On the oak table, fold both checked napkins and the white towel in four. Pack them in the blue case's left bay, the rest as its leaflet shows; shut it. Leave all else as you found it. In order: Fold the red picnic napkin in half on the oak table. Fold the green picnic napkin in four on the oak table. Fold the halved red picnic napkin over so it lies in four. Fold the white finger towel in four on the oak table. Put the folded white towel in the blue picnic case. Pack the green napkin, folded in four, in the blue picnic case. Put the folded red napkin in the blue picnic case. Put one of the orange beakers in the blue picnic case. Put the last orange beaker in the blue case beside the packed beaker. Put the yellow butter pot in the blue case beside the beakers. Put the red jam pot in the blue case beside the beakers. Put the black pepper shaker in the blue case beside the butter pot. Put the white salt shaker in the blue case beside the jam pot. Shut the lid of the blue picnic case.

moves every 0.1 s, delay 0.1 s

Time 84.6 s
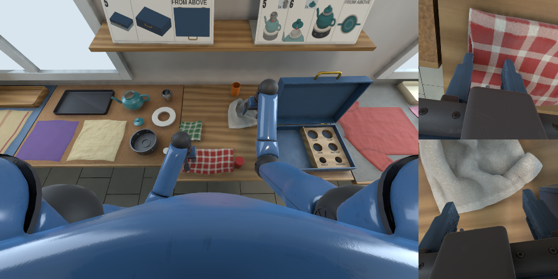C563 R565672380500598521600500500090e561640292 L477694318501600500600499500040e450652245 E500563

L499504500
hold
hold
L500500500
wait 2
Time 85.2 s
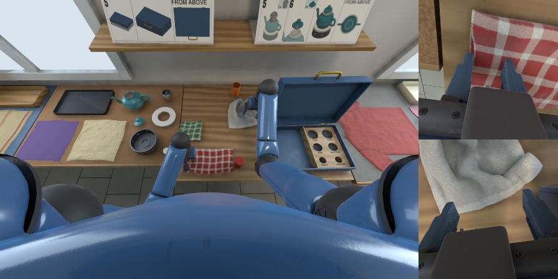C563 R565672380500598521600500500090e561640292 L476696318501600500600499500040e450652245 E500563

L500502500
L500503500
L500503500
L500503500
L500504500
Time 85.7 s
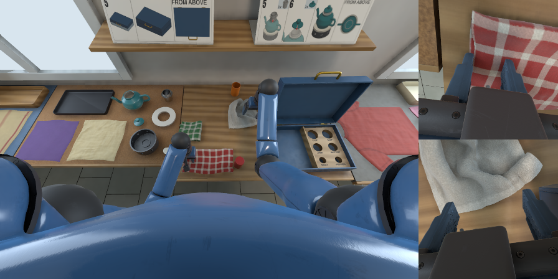C563 R565672380500598521600500500090e561640292 L476696319500600500600500500040e450652245 E500563

L500505500500500500497
L500505500500500500509
hold
hold
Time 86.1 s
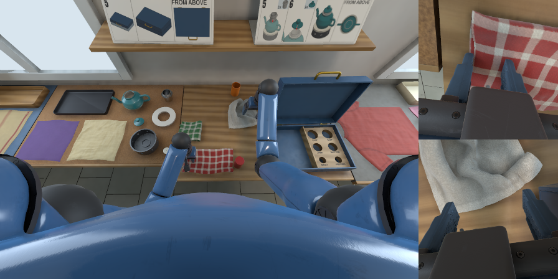C563 R565672380500598521600500500090e561640292 L476696319500600500600500500038e450652245 E500563

hold
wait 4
L499506499499500500500
hold
L499505500
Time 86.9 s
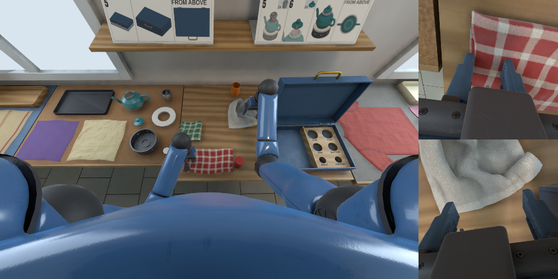C563 R565672380500598521600500500090e561640292 L476696319500600500600500500039e450652245 E500563

L499505500500500500500
hold
L499506499
hold
hold
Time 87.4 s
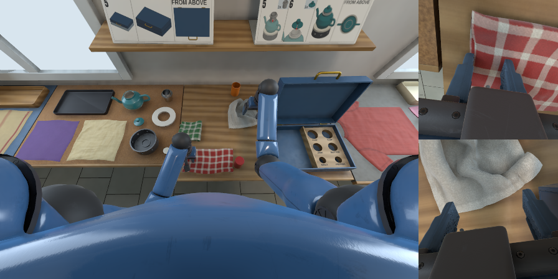C563 R565672380500598521600500500090e561640292 L476696319500600501600500500039e450652245 E500563

hold
L499505499
hold
L500505499499500500496
L501504499
L501504499500500500490
L502505500500500500490
L503505499499500500490
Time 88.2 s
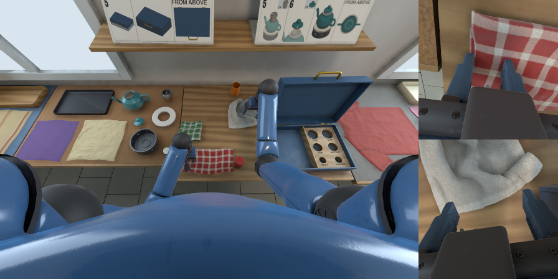C563 R565672380500598521600500500090e561640292 L477696319499600501600501500032e450652245 E500563

L503504499499500500497
L502504499500500500493
L502505499
L503505499499500500496
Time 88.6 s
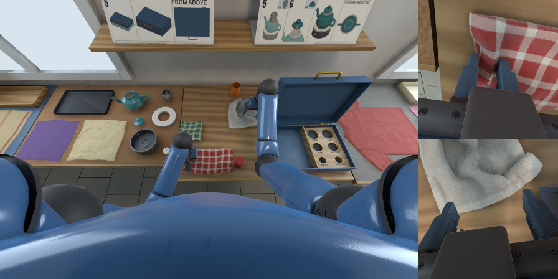C563 R565672380500598521600500500090e561640292 L478696319499600501600501500023e450652245 E500563

L503505499
L502505499499500499495
L502505499
L503505499500500500495
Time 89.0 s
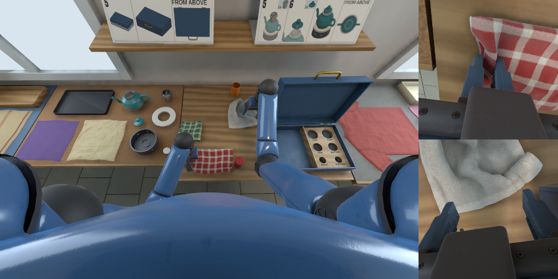C563 R565672380500598521600500500090e561640292 L479696319499600500600501500016e450652246 E500563

L503505499
L503505499499501500495
L503505499
L503505499
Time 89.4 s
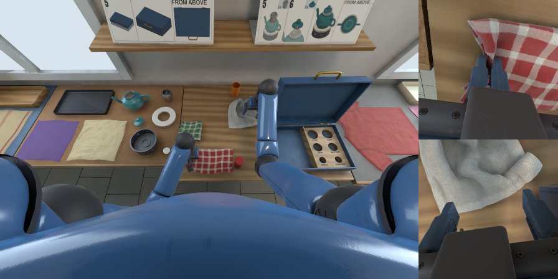C563 R565672380500598521600500500090e561640292 L480696319499600500600501500007e450652247 E500563

L503505499
hold
hold
hold
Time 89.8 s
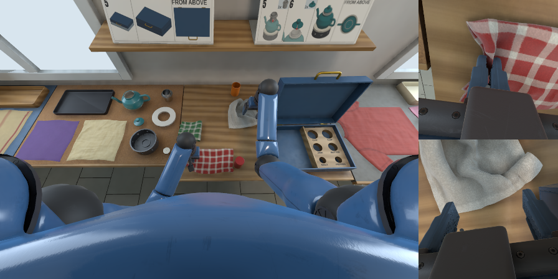C563 R565672380500598521600500500090e561640292 L481696319499600500600501499007e450652247 E500563

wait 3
L501504499500500499500
hold
L501503500499499499500
hold
L500503499499500499500
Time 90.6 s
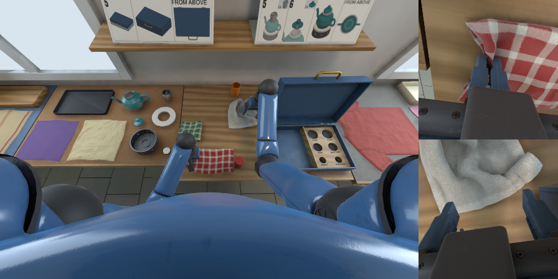C563 R565672380500598521600500500090e561640292 L481696319500600500600500500007e451652247 E500563

hold
hold
L499500499500500500500
L498496499501500500500
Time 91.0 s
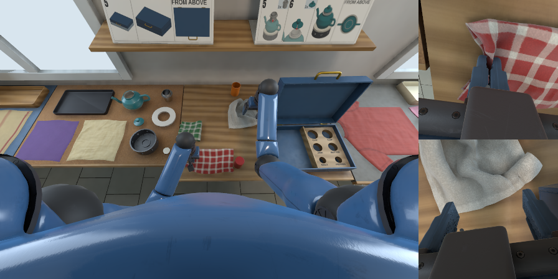C563 R565672380500598521600500500090e561640292 L481696319500600500600500500006e450652246 E500563

L497492500502500500495
L497488500502500500500
L498486500502500500500
L498486500503500500500
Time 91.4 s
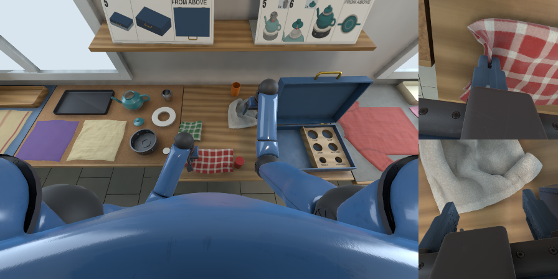C563 R565672380500598521600500500090e561640292 L480692318500600502600500500002e450652245 E500563

L499485500503500500500
L500485500504500500500
L500486500504500500500
L500487499504501500500
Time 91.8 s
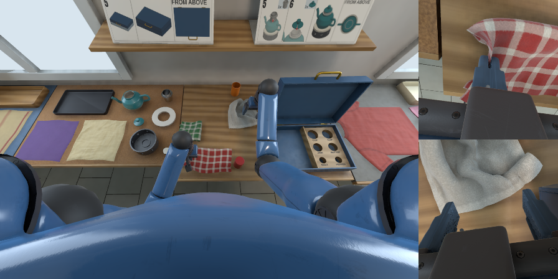C563 R565672380500598521600500500090e561640292 L479685318500600509600499500002e449652244 E500563

L500488500503500500500
L500491500502500500500
hold
hold
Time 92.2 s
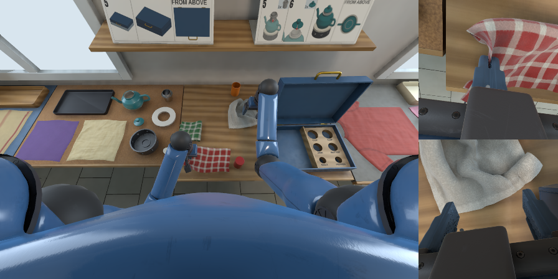C563 R565672380500598521600500500090e561640292 L479681318501599512600499500002e449652244 E500563

hold
hold
R500500500
R500501500e500496499 Le499495497
Re500491497 L500501500e498490496
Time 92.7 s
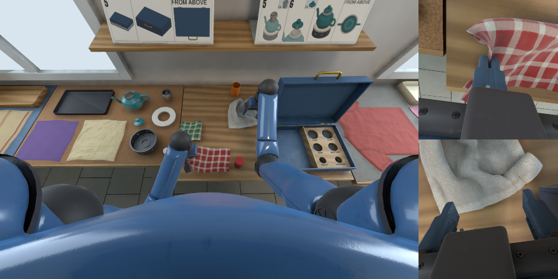C563 R565673380500598521600500500090e561641292 L479682318501599512600499500002e449653243 E500563

Re500488496 Le497486494
Re499486495 Le497483494
Re499484495 Le497481494
Re500484496 Le497481494
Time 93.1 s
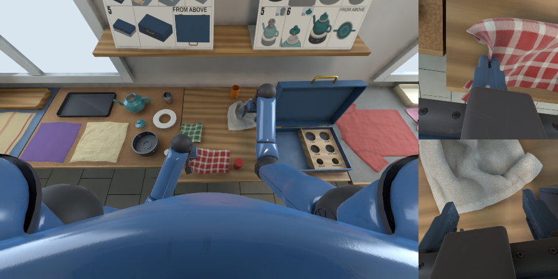C563 R565680380500598521600500500090e561642290 L479689318501599512600500500002e448652241 E500563

Re500484496 Le498481495
Re500485497 L500499500e498482496
R500499500e500486497 Le498485496
Re500489498 Le499488497
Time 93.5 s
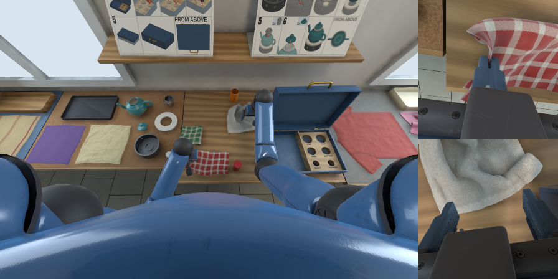C563 R565687380500598521600500500090e561642289 L479696318501599512600499500002e447652239 E500563

hold
L500499500
hold
hold
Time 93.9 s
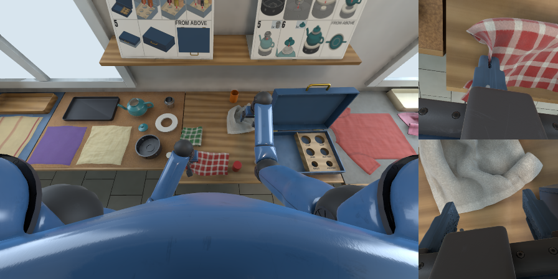C563 R565689380500598521600500500090e561642289 L479698318501599512600499500002e447652239 E500563

hold
L504497500
L508495500501500501500
L513493500
L516492500500501501500
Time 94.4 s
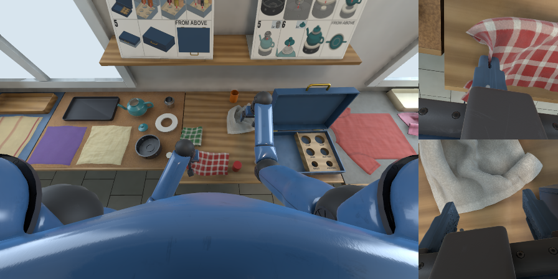C563 R565689380500598521600500500090e561642289 L482697319500599513600500500002e448652241 E500563

L518493500500501502500
L519496500500501502500
L519498500
L519498501500501501500
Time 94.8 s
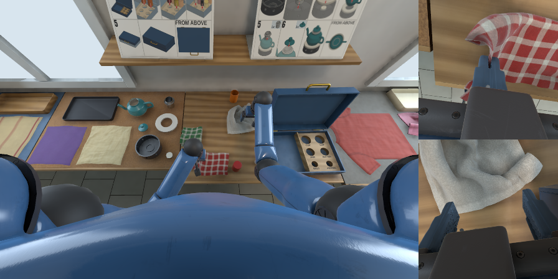C563 R565689380500598521600500500090e561642289 L491694319497599513600503498002e450652246 E500563

L519498500
L519499500499501502500
L519500500499501502500
L520500500499501502500
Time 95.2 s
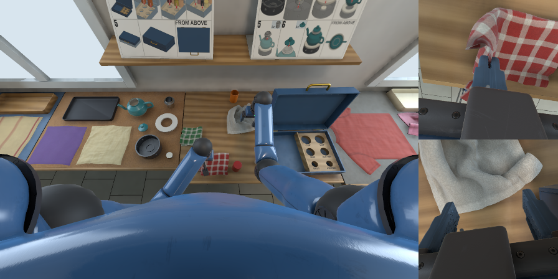C563 R565689380500598521600500500090e561642289 L498694319495599512600506497002e454652251 E500563

L519501500499501502500
L519503501498500503500
L519505500498500504500
L519506500498500504500
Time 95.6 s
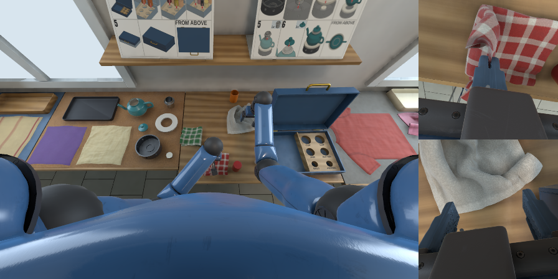C563 R565689380500598521600500500090e561642289 L508695319490599510599511496002e459651256 E500563

L517508500498501503500
L516509500498501503500
L515510500498500504500
L513511500497499505500
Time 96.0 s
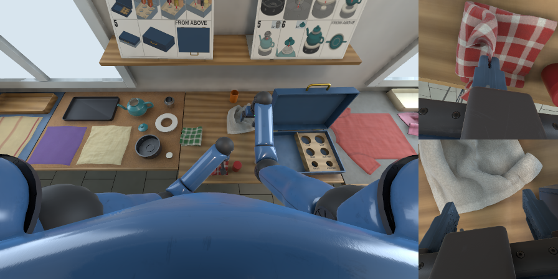C563 R565689380500598521600500500090e561642289 L514699319485599507599515495002e466650261 E500563

L512514500497500505500
L511515500498500505500
L508513500498500504500
L505510500498500503500
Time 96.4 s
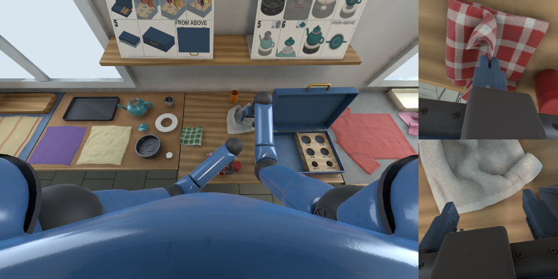C563 R565689380500598521600500500090e561642289 L519705319477597503597523495002e472648266 E500563

hold
hold
hold
L500500499500500500510
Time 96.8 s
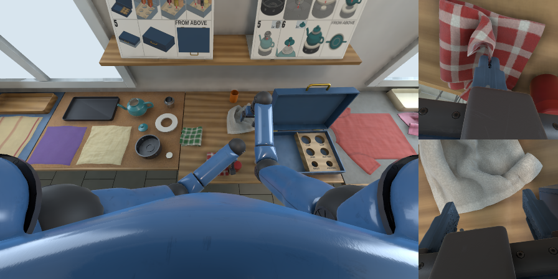C563 R565689380500598521600500500090e561642289 L520707319475597502597525495002e473647267 E500563

L501500499500499499534
L503499499
L503497500500500500538
L503496500501500499500
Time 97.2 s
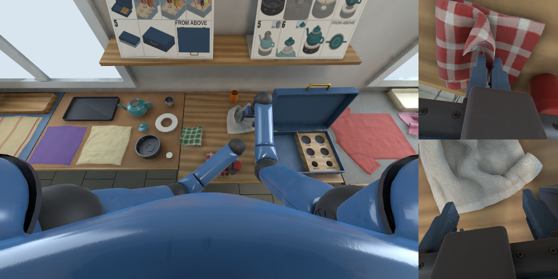C563 R565689380500598521600500500090e561642289 L521707319476597502597524495023e474647267 E500563

L502494500502500497500
L501492500502501496500
L501491500502501496500
L501489500502500496500
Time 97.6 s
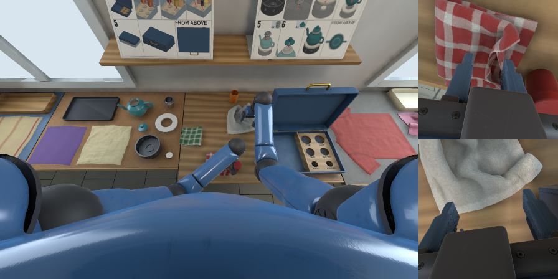C563 R565689380500598521600500500090e561642289 L522704319481598504598520495040e472648265 E500563

L500487499502500496500
L500489499501500497500
L500492500501500498500
L500495500
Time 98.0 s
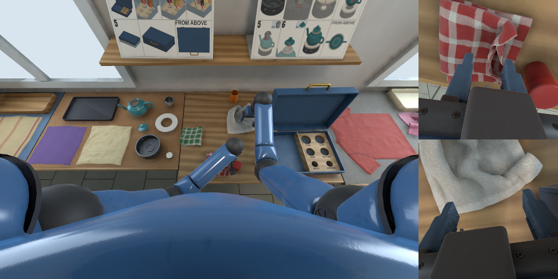C563 R565689380500598521600500500090e561642289 L522699319486599507599515496040e470649263 E500563

L500498500
hold
hold
L499500500500503499500
L498500500499507499504
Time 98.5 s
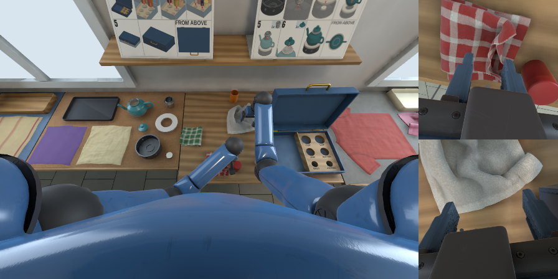C563 R565689380500598521600500500090e561642289 L522698319486599507599514495040e469649263 E500563

L496500500499512499500
L494500500499515499506
L494500500499516499500
L495499500499516499508
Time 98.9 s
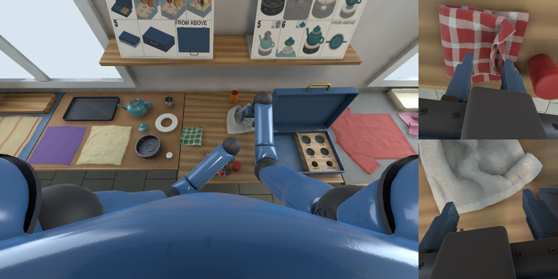C563 R565689380500598521600500500090e561642289 L520698319490599508596512473046e467650261 E500563

L495499500498516499500
L495500500498516499503
L496500500499516499500
L496500500499516499503
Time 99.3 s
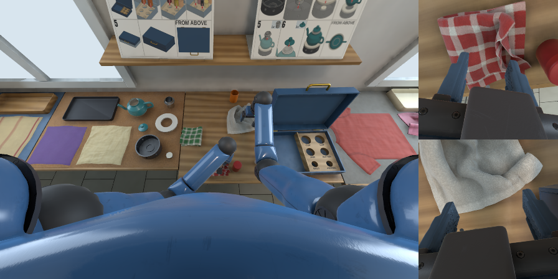C563 R565689380500598521600500500090e561642289 L518698319493599508588510453052e464650260 E500563

L495500500498515499500
L495500500498515499500
L496500500499516498500
L497500500499516498505
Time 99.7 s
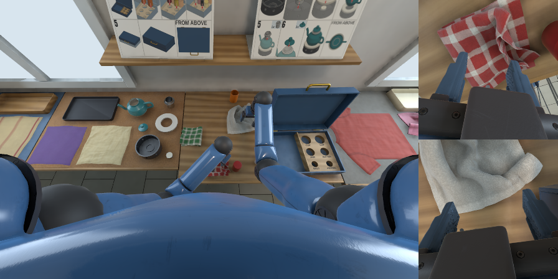C563 R565689380500598521600500500090e561642289 L516698319498600507572506431055e462651259 E500563

L497500500499516499500
L496500500499516499500
L496500500499516500500
L496501500499516500500
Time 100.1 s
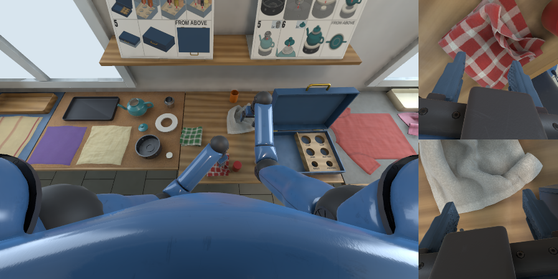C563 R565689380500598521600500500090e561642289 L514699319500600505556504417060e461651258 E500563

L497502500499516500500
L497502500499516501503
L496503500499516501500
L496504500498515500504
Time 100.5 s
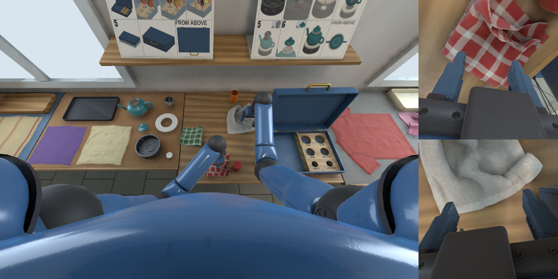C563 R565689380500598521600500500090e561642289 L513700319501600503531503405063e460651258 E500563

L497505500498515500500
L498506500499516501500
L498506500499516501500
L499507500499515500500
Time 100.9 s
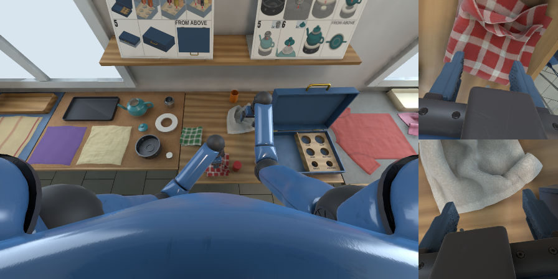C563 R565689380500598521600500500090e561642289 L512702319500600501510501400064e460651258 E500563

L500509500500511500500
L500512500500507500500
L503513500
L505512500500501500500
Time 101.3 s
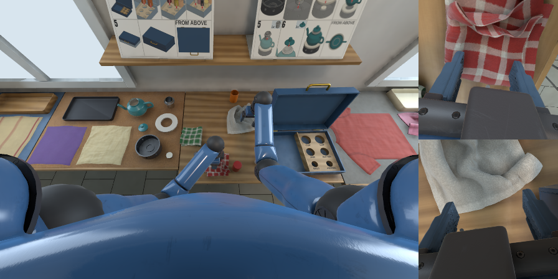C563 R565689380500598521600500500090e561642289 L512707319500600500495500400064e460651258 E500563

L509507499
L512502499
L515500499
L516500500
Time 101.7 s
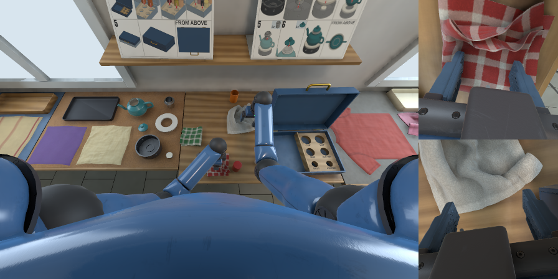C563 R565689380500598521600500500090e561642289 L516709319500600500494500400064e463651260 E500563

L516501499
L516502499
L515504499
L512506499
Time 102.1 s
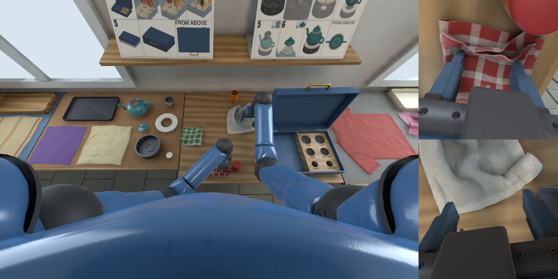C563 R565689380500598521600500500090e561642289 L524710319500600500495500400064e467649263 E500563

L509506500
L505505500
L502503499
hold
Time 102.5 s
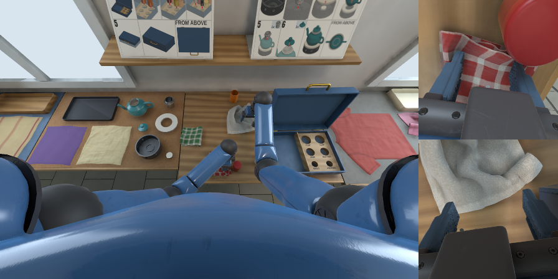C563 R565689380500598521600500500090e561642289 L526713319500600500495500400064e468649264 E500563

L500501500
L500501500
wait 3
L500494500
L499487500
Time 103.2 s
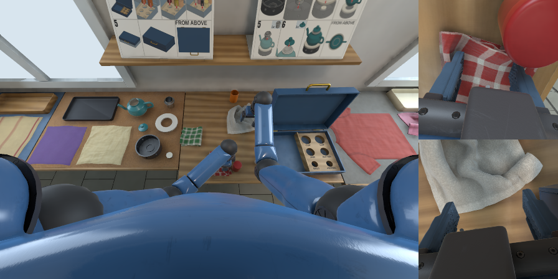C563 R565689380500598521600500500090e561642289 L527712319500600500495500400064e468649264 E500563

L498480500501499501500
L495475500
L489474501502498500500
L483477502503497500500
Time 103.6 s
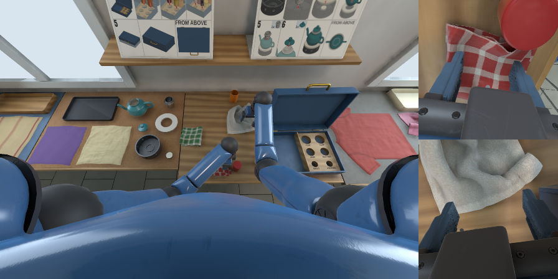C563 R565689380500598521600500500090e561642289 L525703319500600501496501400064e467650263 E500563

L483482502503497500500
L486488502502498500500
L492494502
hold
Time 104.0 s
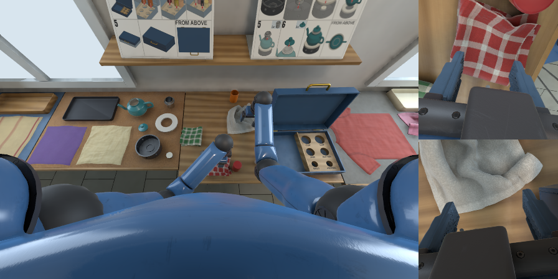C563 R565689380500598521600500500090e561642289 L518696320500600505499505400064e464650260 E500563

hold
hold
hold
R499499499 L499500499 B500499500
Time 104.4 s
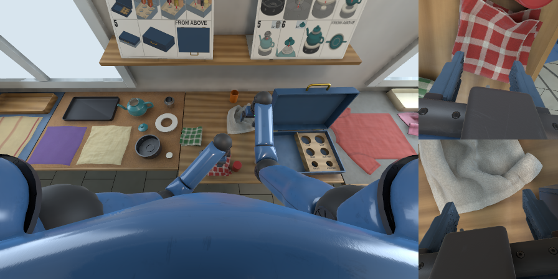C563 R565689380500598521600500500090e561642289 L518696320500600505499505400064e463650260 E500563

R497499499 L497500499 B501497500
R495500498 L496500499 B501495500
R495501498 L495500499 B502494500
R494500498 L493499498 B502493500
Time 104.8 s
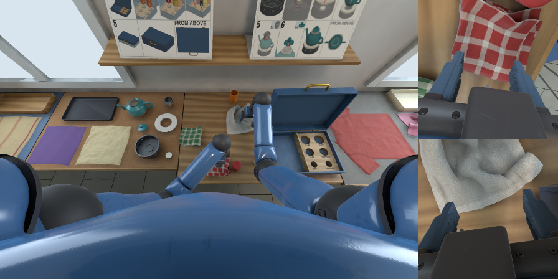C563 R563689379500598521600500500090e560643288 L517696320500600505499505400064e462651260 E500563

R491499498 L491499497 B503491500
R489500497 L490500497 B503489500
R488500496 L489500497 B503488500
R488500496 L488500497 B503488500
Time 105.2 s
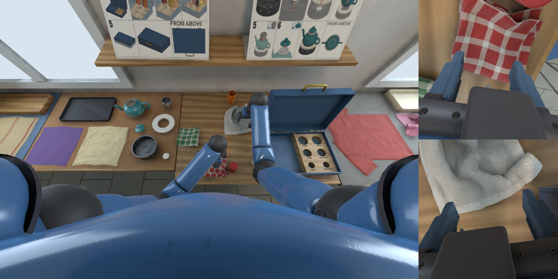C563 R559689378500598521600500500090e559643287 L512696318500600505499505400064e460651257 E500563

R487500496 L487500496 B504487499
R486500496 L485500495 B504486499
R484500496 L485500495 B504485500
R484500496 L485500496 B504485500
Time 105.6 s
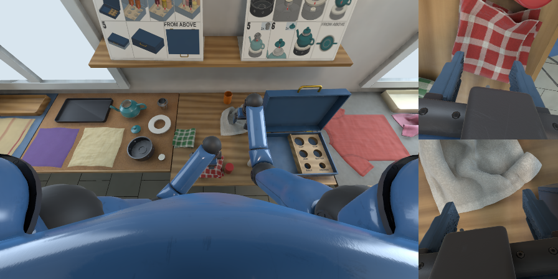C563 R551689376500598521600500500090e556644285 L505696316500600505499505400064e455652253 E500563

R485499495 L485499496 B505484500
R485499495 L484500495 B505484500
R485500496 L484500495 B505485500
R485500496 L485500496 B504485500
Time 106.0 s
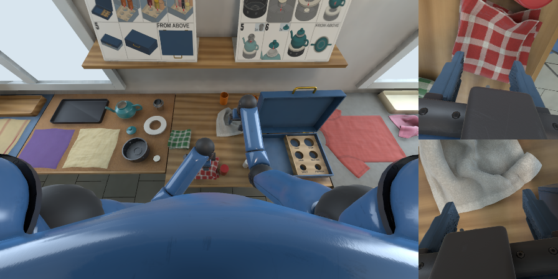C563 R545689375500598521600500500090e554644284 L499696315500600505499505400064e452652249 E500563

R485500496 L486500496 B504486500
R486500496 L486500495 B504486500
R488500496 L487499496 B503487499
R488499496 L488500497 B503488500
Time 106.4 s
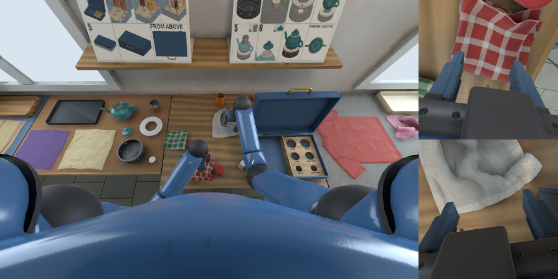C563 R539689373500598521600500500090e552645283 L492696313500600505500505400064e448652244 E500563

R489499497 L490500497 B503490500
R490500497 L491500497 B503491500
R492500498 L492500498 B502492500
R494500498 L493500498 B502494500
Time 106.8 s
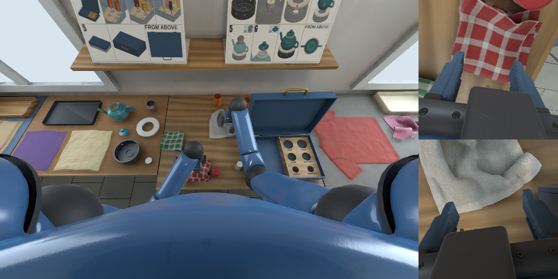C563 R535689372500598521600500500090e551645282 L489696312500600505500505400064e447652242 E500563

R496499499 L495500499 B501496500
R497499499 L497500499 B501497500
hold
hold
